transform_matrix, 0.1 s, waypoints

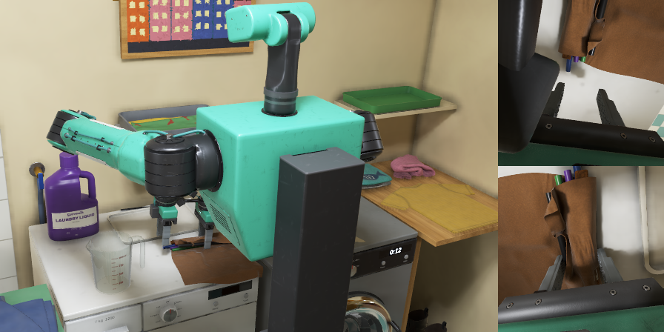R 550 -63 17, 0 7 -100, 99 -10 -1, 50. L 551 82 64, 4 7 -100, -99 10 -4, 52. Base. Camera -1005 691 991, 80 -47 -38, -49 -87 5
right matrix: 0.105 0.995 0.001 0.550 0.992 -0.104 0.073 -0.063 0.073 -0.006 -0.997 0.017; gripper: 0.050
left matrix: -0.102 -0.994 0.043 0.551 -0.992 0.105 0.072 0.082 -0.076 -0.036 -0.997 0.064; gripper: 0.052
base: 0.000 0.000 0.000

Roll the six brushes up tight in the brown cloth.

right matrix: 0.089 0.996 0.001 0.556 0.993 -0.089 0.080 -0.052 0.079 -0.007 -0.997 0.017; gripper: 0.049
left matrix: -0.084 -0.996 0.029 0.531 -0.988 0.087 0.129 0.072 -0.131 -0.018 -0.991 0.067; gripper: 0.049
